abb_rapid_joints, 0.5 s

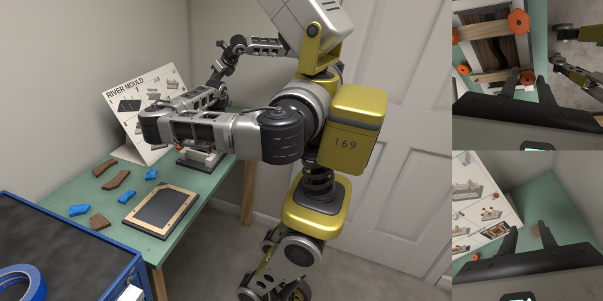R joints 91 69 -87 108 -116 71 53, 531 -347 205, 58 -10 -81, -18 -98 0, 42. L joints 80 6 -91 98 -99 89 -14, 352 -55 83, 0 0 -100, -96 28 0, 38. Torso joints 456. Base. Camera -71 671 614, 39 -74 -55, -88 -48 2
T_ROB_R: MoveAbsJ [91.0,68.9,-86.5,108.2,-116.4,71.2,53.3], vmax, fine, tool0;
T_ROB_R: g_MoveTo 42.0;
T_ROB_L: MoveAbsJ [80.5,6.0,-91.3,97.9,-99.5,89.0,-14.1], vmax, fine, tool0;
T_ROB_L: g_MoveTo 38.0;
Set_torso [455.8];
Set_base [0.0,0.0,0.0];

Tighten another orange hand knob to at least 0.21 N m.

T_ROB_L: MoveAbsJ [77.2,6.2,-88.0,98.1,-102.4,92.1,52.5], vmax, fine, tool0;
